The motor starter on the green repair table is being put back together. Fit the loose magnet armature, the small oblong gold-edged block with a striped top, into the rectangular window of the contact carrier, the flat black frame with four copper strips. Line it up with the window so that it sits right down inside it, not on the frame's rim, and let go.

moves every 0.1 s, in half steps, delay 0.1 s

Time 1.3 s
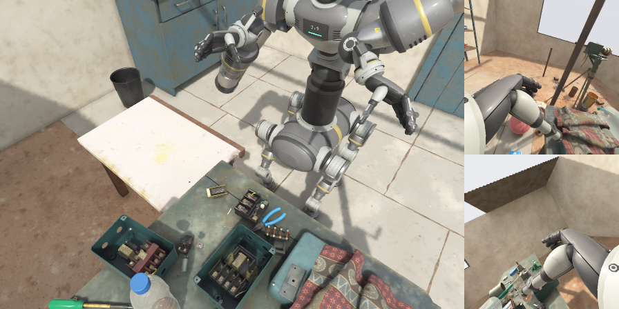C548 R488589408500517402403475495081t513490603i518589604m503590605r489590602l476588586e489657485 L580604359474556421406503533080t513510603i518411604m503411605r489410602l476412586e631537394

hold
Rm500499500
Ri498500500m500484499r500491501l500498501
Ri496500500m500463488r500464495l502480506
Ri496500500m501453468r502446473l505455497
Ri497500500m502464463r502456456l506448473
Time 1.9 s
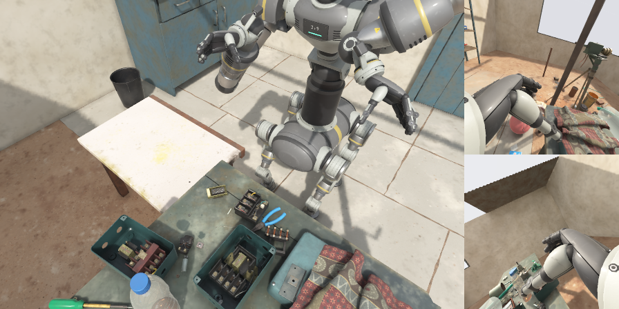C548 R488589408500517402403475495065t513490603i514589604m504546585r490543588l479555589e489657485 L580604359474556421406503533080t513510603i518411604m503411605r489410602l476412586e631537394

Rm502483472l504466460
hold
Rm500499494l500500487
Rm500500496r500500495l500501495
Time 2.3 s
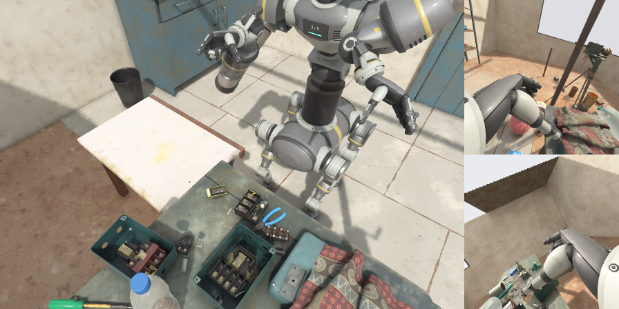C548 R488589408500517402403475495061t513489603i513589604m505536565r491533559l482532552e489657485 L580604359474556421406503533080t513510603i518411604m503411605r489410602l476412586e631537394

R499506494505496505500t500503501i500497501
R496516483514490514500t500505501i500496501
R495528469524484528500t500504501
R492542456530476541500t500504501i500495501
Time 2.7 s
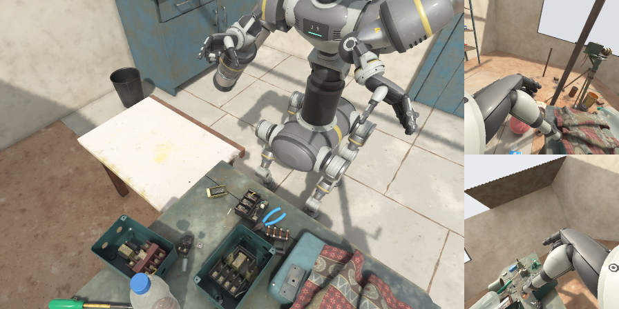C548 R488593405504527404407465486055t513494604i513585605m505537562r491533555l482533550e485656488 L580604359474556421406503533080t513510603i518411604m503411605r489410602l476412586e631537394

R491550450531468549500t500504501i500495501e437462559
R489556450529464553500t500513502i500487502m500500498r500501499l501500499e436456561
R491560454522462554500t500501500i500499500m499500500r500501500l501500500e445456561
R494562459514460555500t500507501i500493501m500500499r500501499e451456555
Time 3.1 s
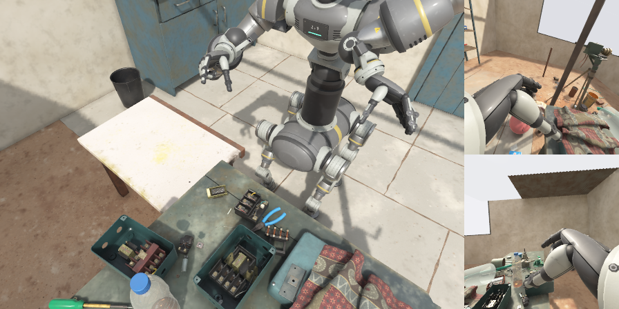C548 R486607393512551415438437453044t513501606i513577606m505537561r491534555l482533549e473648500 L580604359474556421406503533080t513510603i518411604m503411605r489410602l476412586e631536394

R495564465508458556500t500495499i500506499m500500501r500500501l500500501e454454550
R496564471504456555500t500501500i500499500e457448542
R498564473500456555500t500506500i500493500m500500498r500500498l500500498e459438530
R498562475496456554500t500513501i500486501
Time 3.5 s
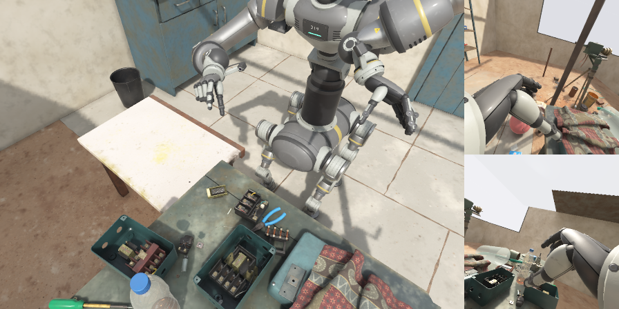C548 R486619388515558420478423440042t513502606i513576606m505537562r492534555l482533550e464637509 L580604359474556421406503533080t513510603i518411604m503411605r489410602l476412586e631536394

R497560477496456552500t500495499i500506499m500500501r500500501l500500501
R495554479495458548500r500500502l500500502
R493550481495460548500
R493550481495458550500
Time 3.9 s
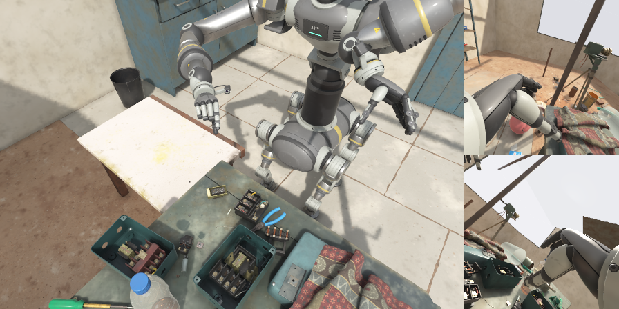C548 R485631383517561423525422443048t513498605i513580606m505537562r492534556l482533550e455617506 L580604359474556421406503533080t513510603i518411604m503411605r489410602l476412586e631536394

R493548481497454550500
R495552481498454552500
R497554481498454552500
R497558481496454552500
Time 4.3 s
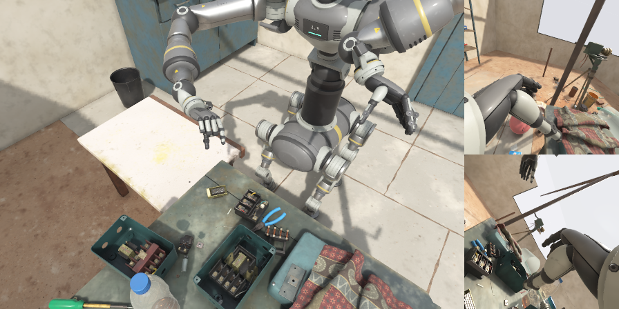C548 R484642379518566427569438462050t513497605i513581605m505537563r492534556l482533550e455601492 L580604359474556421406503533080t513510603i518411604m503411605r489410602l476412586e631536394

R497558481496454552500
R497560481496454552500
R497558479494454552500
R497558481492454551500
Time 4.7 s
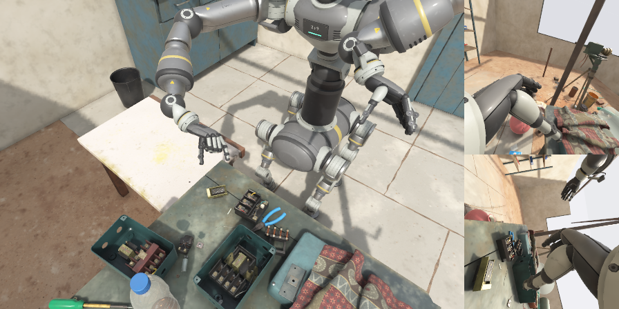C548 R482656375516570430597474497050t513497605i513581605m505537563r492534556l482533550e461599476 L580604359474556421406503533080t513510603i518411604m503411605r489410602l476412586e631536394

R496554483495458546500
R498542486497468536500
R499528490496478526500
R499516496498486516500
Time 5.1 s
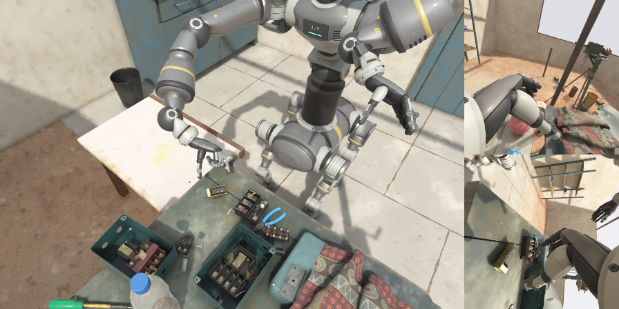C548 R482663372515571431598497518050t513497605i513581605m505537563r492534556l482533550e467601466 L580604359474556421406503533080t513510603i518411604m503411605r489410602l476412586e631536394

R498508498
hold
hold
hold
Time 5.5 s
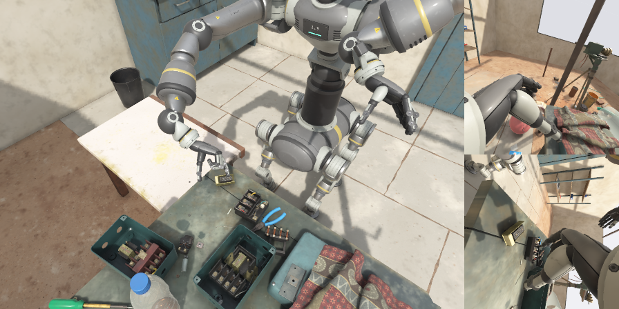C548 R482665372514571431598500520050t513497605i513581605m505537563r492534556l482533550e468601464 L580604359474556421406503533080t513510603i518411604m503411605r489410602l476412586e631536394

R515502520500504500500
R530508541500506500500
R532518545500508500500
R525526536500508500500
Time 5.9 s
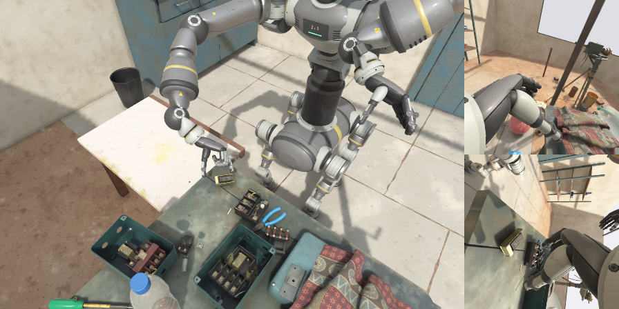C548 R486666378511571431599500516050t513497605i513581605m505537563r492534556l482533550e463599471 L580604359474556421406503533080t513510603i518411604m503411605r489410602l476412586e631536394

R515524520500506500500
R507514509
hold
hold
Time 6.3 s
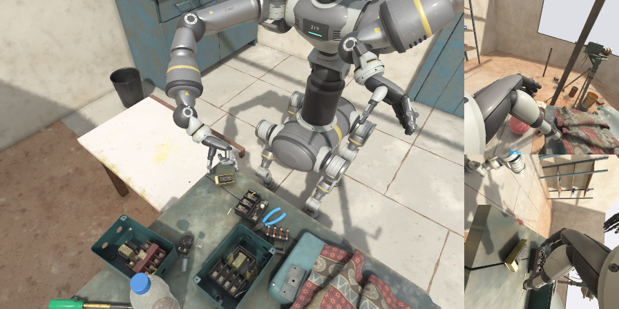C548 R488670381510571430599500514050t513497605i513581605m505537563r492534556l482533550e462600474 L580604359474556421406503533080t513510603i518411604m503411605r489410602l476412586e631536394

hold
hold
R500516500t500503500i500497500
R498532500i500496501
R500542500t500511501i500490501m500500498r500500498l500500498
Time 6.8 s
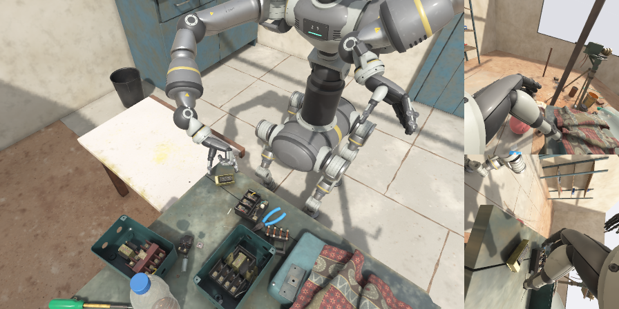C548 R488674381510571430599500514046t513499605i513578606m505537563r492534556l482533550e463602474 L580604359474556421406503533080t513510603i518411604m503411605r489410602l476412586e631536394

R498538498t500501500i499500500m500500499r500500499l501500500
R500528500t500504500i500497500
R500518500t500509500i500492500m500500498r500500498l500500498
R500510500t500500499i500501499m500500501r500500501l500500501
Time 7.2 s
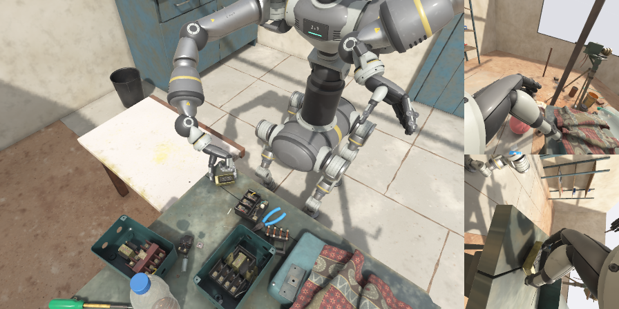C548 R488680381510571430599500514035t513507605i513572606m505537561r492534554l482533549e464607473 L580604359474556421406503533080t513510603i518411604m503411605r489410602l476412586e631536394

R500506500t500501499i500500499l500500501
Rt500501500i500501500l500500501
Rt500512500i501488500m500500498r500500498l500500498
Rt501520498i502480498
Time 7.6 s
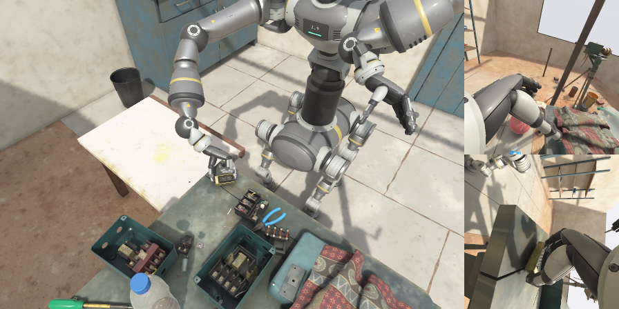C548 R488680381510571430599500514035t513507605i513572606m505537562r492534555l482533549e464607472 L580604359474556421406503533080t513510603i518411604m503411605r489410602l476412586e631536394

Rt501520498i502481498m500500497
Rt501522496i501480497m500500497r500500498l501501498
Ri501480497r500500498
Rm500500497r500500498l501501498
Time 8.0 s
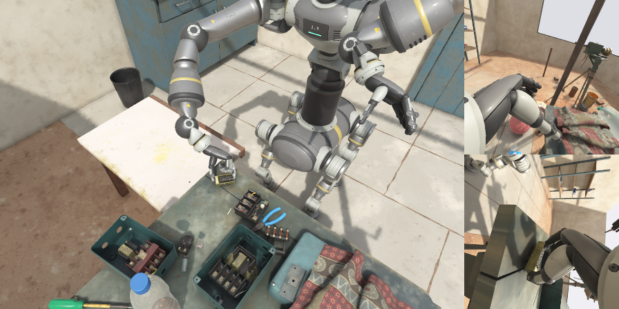C548 R488680381510571430599500514032t513509605i512570606m505537558r492534552l482534547e464607472 L580604359474556421406503533080t513510603i518411604m503411605r489410602l476412586e631536394

Rr500500498l500500498
R502496500
R505480495m500500498r500500498l500500498
R508460487
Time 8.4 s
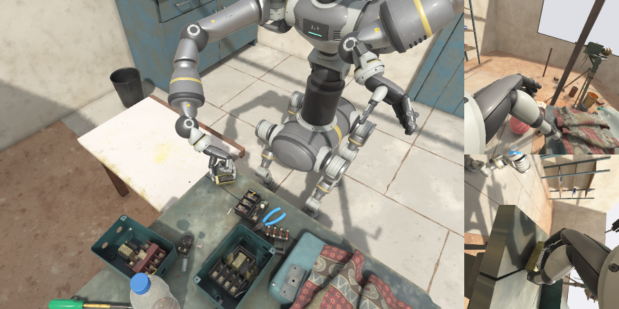C548 R488679381510571431599500514032t513509604i512571606m505537556r492534550l482534545e464606472 L580604359474556421406503533080t513510603i518411604m503411605r489410602l476412586e631536394

R521446467500504500500
R538442447500510500500i502479497m500501498r500501498l500501499
R548450432500514500500
R552462425500516500500
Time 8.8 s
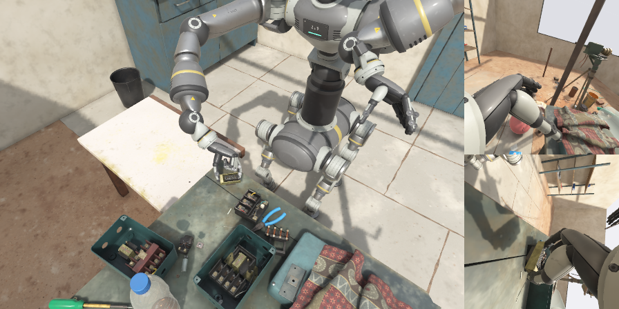C548 R497667369504571430600500506032t513509604i513571606m505538553r492535548l482535543e467599466 L580604359474556421406503533080t513510603i518411604m503411605r489410602l476412586e631536394

R554474421500518500500
R556480419500520500500
R556488419500522500500r500501499
R557494417498522500500
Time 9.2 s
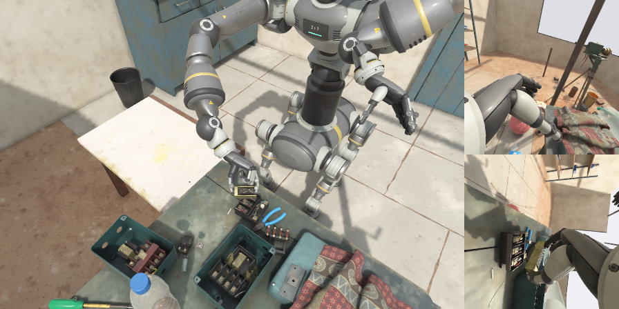C548 R507663353495572430600500493032t513509604i513571606m505538553r492535547l482535543e478597453 L580604359474556421406503533080t513510603i518411604m503411605r489410602l476412586e631536394

R559500418498520500500
R559506418500520500500
R556514419500520502500e597538444
R554520423500516502500e608560451
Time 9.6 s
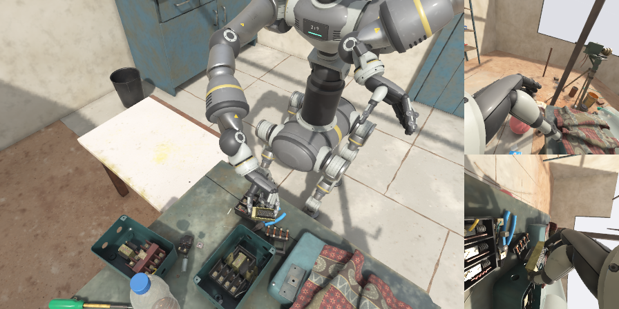C548 R519664336485571432598500479032t513509604i513571606m505538553r492535547l482535543e496602440 L580604359474556421406503533080t513510603i518411604m503411605r489410602l476412586e631536394

R539528443498512500500e604568465
R524532463e605562475
R509522483
R507512495
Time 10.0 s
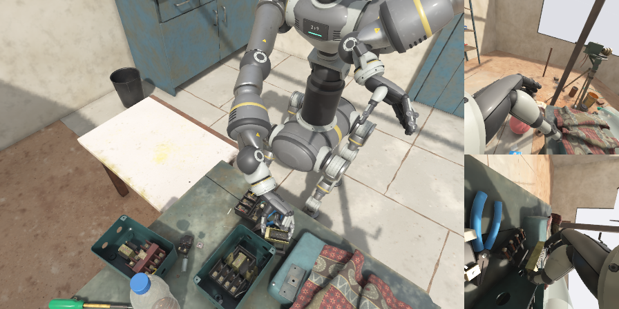C548 R525670327482571432597500474032t513509604i513571606m505538553r492535547l482535543e518615435 L581604359474556421406503533080t513510603i518411604m503411605r489410602l476412586e631536394

R498506500
hold
hold
hold
R500498500
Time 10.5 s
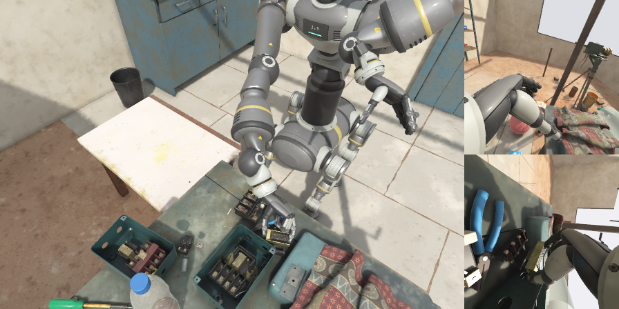C548 R525671327482571432596500474032t513509604i513571606m505538553r492535547l482535543e520616434 L580604359474556421406503533080t513510603i518411604m503411605r489410602l476412586e631536394

Re480494499 L498504500e482482515
Re458488500 L496510497e458456538
R498498500e445486500 L495516495502500498500e459470530
Re446486498 L495524495505500497500e475502502
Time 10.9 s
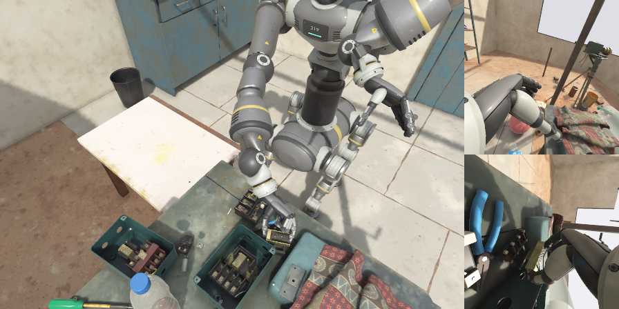C548 R525670327482571432596500474032t513509604i513571606m505538553r492535547l482535543e513614434 L580606359474557422406504533080t513510603i518411604m503411605r489410602l476412586e625531399

Re448486496 L496536489507500497500e484522484
Re450484495 L494540489505500495500e481528477
R500494500500500500500e454484493 L491542491505500495500e478530474
R500496500e459486492 L489546490507500495500e478532472
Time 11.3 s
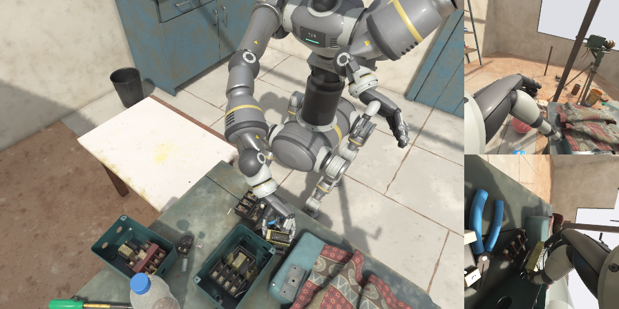C548 R525670327481571432596500474032t513509604i513571606m505538553r492535547l482535543e502611433 L578616356477562425406506534080t513510603i518411604m503411605r489410602l476412586e620536395

Re463486490 L492550489507500495500e476536470
Re465486491 L492554489507500495500e474538468
Re469488491 L491554491507500493500e474538470
Re473488490 L491552491507500493500e476538470
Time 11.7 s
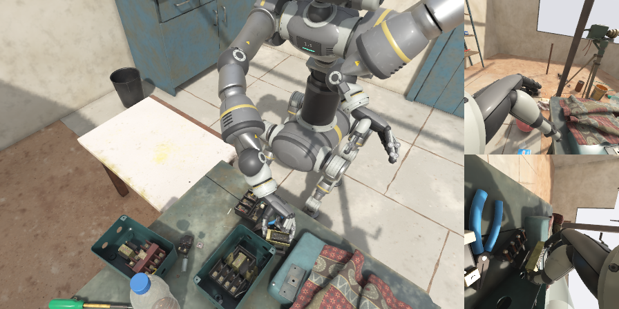C548 R525670327481571432596500474032t513509604i513571606m505538553r492535547l482535543e495609431 L576628354480567428406508534080t513510603i518411604m503411605r489410602l476412586e615544388

R500498500e477490491 L493550491507500495500e478536472
Re479492493 L493548491507500495500e479534475
R500500500e483492493 L495542493507500495500e481532477
Re487494494 L495538495505500497500e485528480
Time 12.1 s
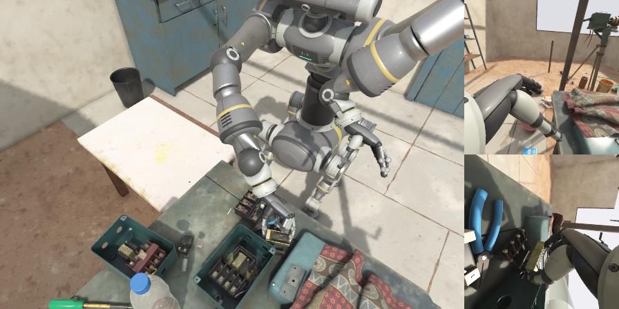C548 R525670327481571432596500474032t513509604i513571606m505538553r492535547l482535543e491607430 L575637352482570431407510534080t513510603i518411604m503411605r489410602l476412586e610552383

R500500500 L496532497505500497500e486524484
L498526498e488520486
L498520498502500498500e494514489
R502500500 L500512498
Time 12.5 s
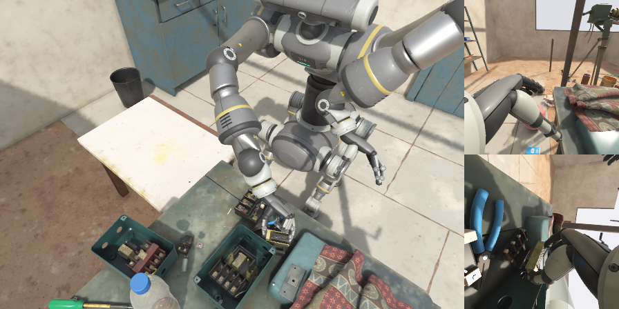C548 R525670327481571432596500474032t513509604i513571606m505538553r492535547l482535543e489606429 L575643352484572433407511534080t513510603i518411604m503411605r489410602l476412586e608556380

L500506500
hold
hold
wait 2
R500502500504502499500
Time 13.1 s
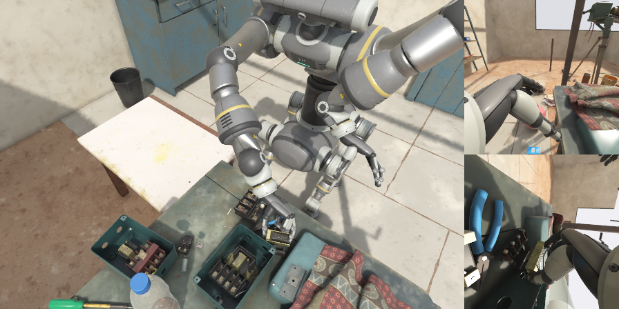C548 R525671327481571432596500474032t513509604i513571606m505538553r492535547l482535543e489606429 L575643352484572433407511534080t513510603i518411604m503411605r489410602l476412586e608557379

R502504500509502497500
R502508498509502497500
R502512498e503514496
R500512500e496516499
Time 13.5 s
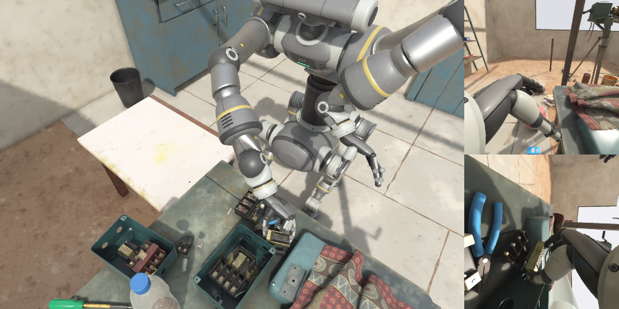C548 R525672327482574436596500472032t513509604i513571606m505538553r492535547l482535543e490607428 L575643352484572433407511534080t513510603i518411604m503411605r489410602l476412586e608557379

R498512502e496514501
R500510500e498512500
R502510500e498514500 L500500500
R500512500e498514500
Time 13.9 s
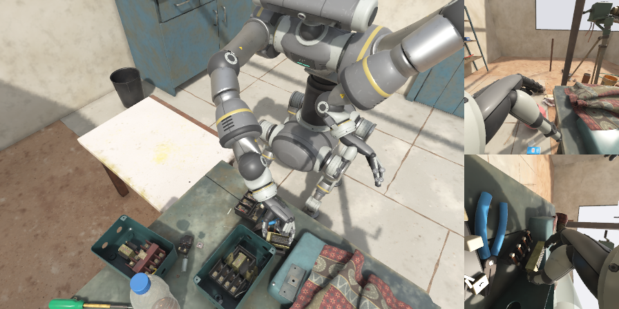C548 R525675327482575436596500472032t513509604i513571606m505538553r492535547l482535543e490610428 L575643352484572433407511534080t513510603i518411604m503411605r489410602l476412586e608557379

R498510500e498512500
R500510500e498514500
R500512500e500514500
R500512500e500514500
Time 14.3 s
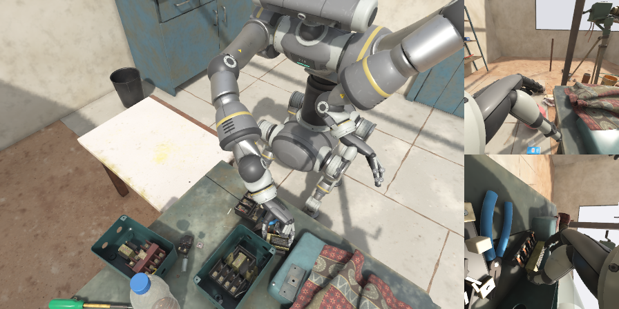C548 R525677327482575436596500472032t513509604i513571606m505538553r492535547l482535543e489613428 L574643352484572433407511534080t513510603i518411604m503411605r489410602l476412586e608557379

R502510502e498514500
R500512502
R500510500
R500508500
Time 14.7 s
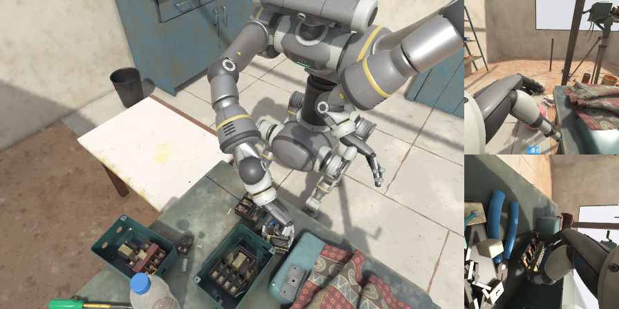C548 R525679327482575436596500472032t513509604i513571606m505538553r492535547l482535543e489616428 L574643352484572433407511534080t513510603i518411604m503411605r489410602l476412586e608557379

hold
hold
Rt502520497i502480497r499501500
R500500500t501510499i501490499
Rt501500500i501500500r500499500e496506501
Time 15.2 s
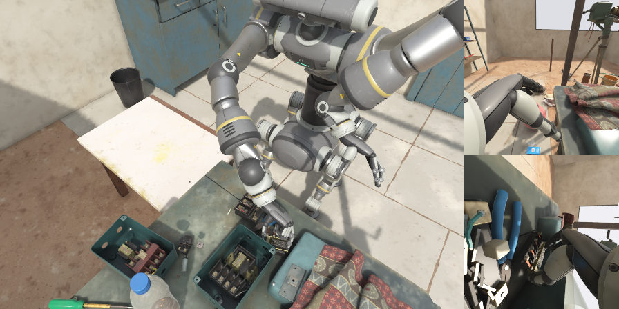C548 R525680327482574436596500472033t512509604i512571605m505538553r492536547l482535543e489616428 L574643352484572433407511534080t513510603i518411604m503411605r489410602l476412586e608557379

R498498500t500499500i500501500r501499500
R496496501
R497486504t500499500i500500501e491494505
R501474508t500499500i500501500e487486508
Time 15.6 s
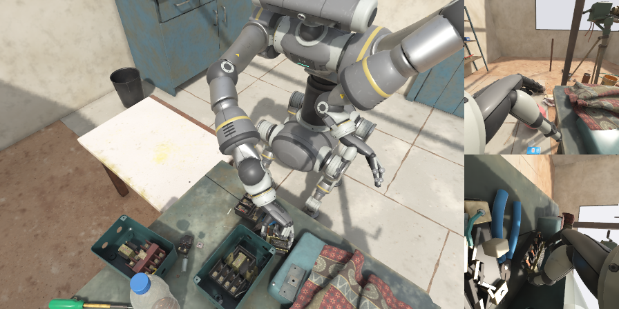C548 R525679327482575436596500472036t512507604i512573605m505538553r492535547l482535543e488616429 L574643352484572433407511534080t513510603i518411604m503411605r489410602l476412586e608557379

R504458515t500495500i500505500m500500501r500500501l500500501e482468510
R507444521t500494500m500499504r499500503e478454513
R508430527t500496500i500503500m500498506r499499503l500498504e473442518
R511422534i500499500m500499506r500499505l500499503e474430522
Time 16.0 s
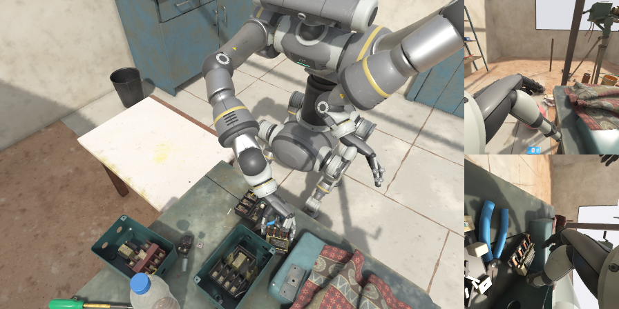C548 R526667331482574436596500472042t512502604i512578606m505536556r492535549l482534545e483607432 L574643352484572433407511534080t513510603i518411604m503411605r489410602l476412586e608557379

R511424538m500500505
R511434538i500499500r500500503l500500501
R510450530m500500502r500500503l501499503
R507468521
